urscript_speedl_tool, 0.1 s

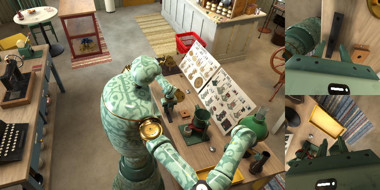R 382 898 455, -1 100 0, -41 0 -91, 34. L 150 1128 991, -1 100 0, 98 1 19, 46. Base. Camera 1174, -3 69 72, 100 4 0

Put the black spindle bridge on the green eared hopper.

speedl(in_tool([0.000, 0.000, 0.000, 0.00, 0.00, 0.00]), a=5) # right
rq_move(177) # right
speedl(in_tool([0.002, 0.001, 0.081, -0.02, 0.03, 0.00]), a=5) # left
rq_move(148) # left
set_base([0.000, 0.000, 0.00])
